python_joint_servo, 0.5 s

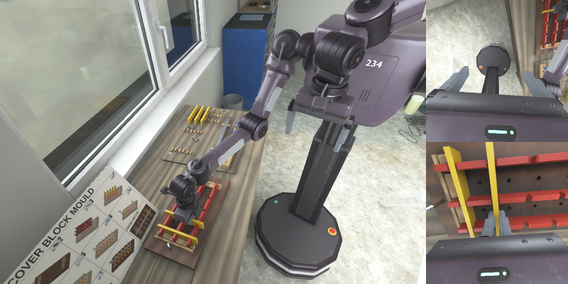R joints 27 6 9 59 -8 -87 71, 578 -319 66, -1 0 -100, -96 -26 1, 8. L joints 159 4 -126 110 -34 55 -157, 376 -24 479, 0 0 -100, 0 -100 0, 110. Torso joints 854. Base. Camera 854 46 854, -58 -47 -66, -60 80 -5
right.servo_j([0.471, 0.101, 0.166, 1.032, -0.137, -1.519, 1.248])
right.gripper.move(0.008)
left.servo_j([2.778, 0.064, -2.194, 1.927, -0.602, 0.958, -2.746])
left.gripper.move(0.110)
torso.move(0.854)
base.move(0.000, 0.000, 0.000)

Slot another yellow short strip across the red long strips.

right.servo_j([0.478, 0.103, 0.162, 0.995, -0.132, -1.488, 1.245])
right.gripper.move(0.020)
